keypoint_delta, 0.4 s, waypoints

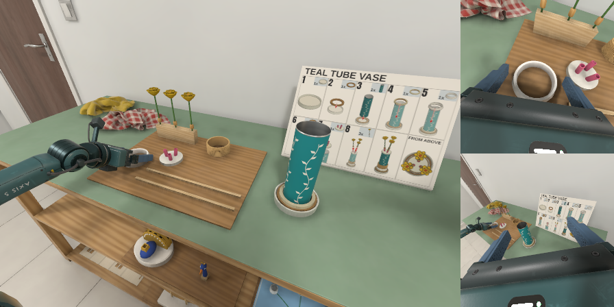R 378 -39 137, -26 29 92, 96 -5 29, 110. L -310 387 562, 29 53 80, 94 1 -34, 105. Base. Head 14 34. Camera 417, 0 57 83, 100 0 0

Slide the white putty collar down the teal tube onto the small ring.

R500500500 L501508500499499500499499499 B500500500
